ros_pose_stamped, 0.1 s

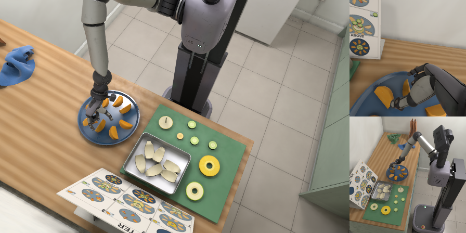R 538 -205 73, 18 49 -85, 82 -55 -15, 47, tips 13 -2 104, 13 80 105, 5 37 62, -9 33 56. Base. Camera 800 160 1016, -42 -11 -90, -44 89 10
pose: {position: {x: 0.5380, y: -0.2052, z: 0.0732}, orientation: {x: -0.857, y: -0.437, z: -0.197, w: 0.187}}
gripper: {position: 0.0474}
thumb: {thumb_x: 0.0128, thumb_y: -0.0016, thumb_z: 0.1043}
index: {index_x: 0.0125, index_y: 0.0802, index_z: 0.1053}
middle: {middle_x: 0.0050, middle_y: 0.0366, middle_z: 0.0624}
ring: {ring_x: -0.0088, ring_y: 0.0334, ring_z: 0.0557}
base: {forward: 0.0000, left: 0.0000, turn_left: 0.000}

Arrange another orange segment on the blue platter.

pose: {position: {x: 0.5392, y: -0.2203, z: 0.0700}, orientation: {x: -0.743, y: -0.595, z: -0.184, w: 0.246}}
thumb: {thumb_x: 0.0127, thumb_y: -0.0019, thumb_z: 0.1044}
index: {index_x: 0.0126, index_y: 0.0794, index_z: 0.1053}
middle: {middle_x: 0.0050, middle_y: 0.0366, middle_z: 0.0625}
ring: {ring_x: -0.0088, ring_y: 0.0334, ring_z: 0.0558}
base: {forward: 0.0001, left: 0.0000, turn_left: 0.000}
